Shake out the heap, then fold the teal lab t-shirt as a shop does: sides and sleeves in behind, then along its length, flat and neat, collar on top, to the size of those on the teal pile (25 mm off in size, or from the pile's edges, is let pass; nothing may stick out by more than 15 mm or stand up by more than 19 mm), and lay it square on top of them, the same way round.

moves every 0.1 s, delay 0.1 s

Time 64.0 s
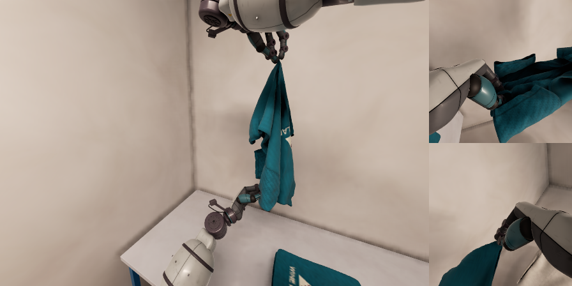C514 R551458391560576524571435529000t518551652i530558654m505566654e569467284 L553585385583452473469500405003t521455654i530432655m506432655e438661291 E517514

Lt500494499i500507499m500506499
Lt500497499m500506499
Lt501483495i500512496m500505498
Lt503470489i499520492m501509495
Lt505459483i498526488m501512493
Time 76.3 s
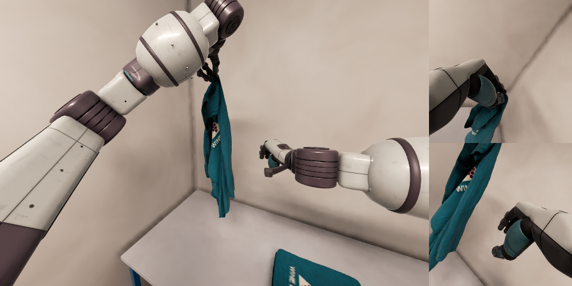C514 R551556386499574567498433574051t522522654i530593654m506593655e647526264 L496466420531556576593500462000t522452654i531434656m506437655e420509345 E517514

R511501465505497501500
R509501470504497501500
R507500477503498500500
R505500481502499500500e510514483
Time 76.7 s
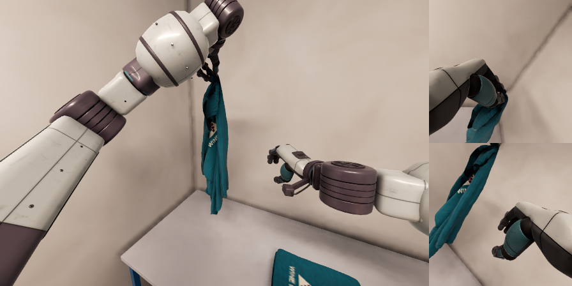C514 R555556374496570571496429570051t522522654i530593654m506593655e654531253 L496466420531556576593500462000t522452654i531434656m506437655e420509345 E517514

R504502482502498500500e512533485
R505502482502498500500e512549486
R507501481503499501500e510553485
R507499481503499501500e507550485
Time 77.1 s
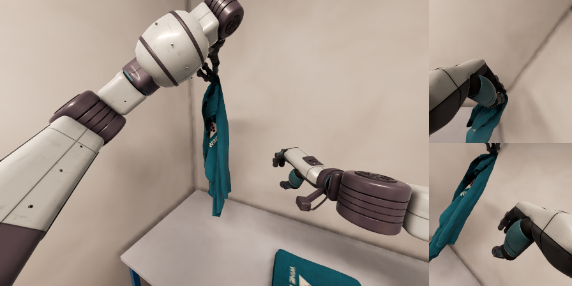C514 R557556365495568573495427568051t522522654i530593654m506593655e659543245 L496466420531556576593500462000t522452654i531434656m506437655e420509345 E517514

R506501480503498500500e505548484
R506502479503498500500e504546481
R506501479503498500500e503542479
R506501481503499500500e502535480
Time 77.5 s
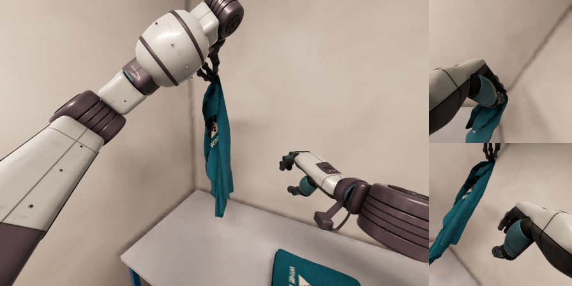C514 R560556357493565576494424565051t522522654i530593654m506593655e662563239 L496465420531556576593500462000t522452654i531434656m506437655e420509345 E517514

R505501483503499500500e501528482
R504500489e500518488
hold
hold
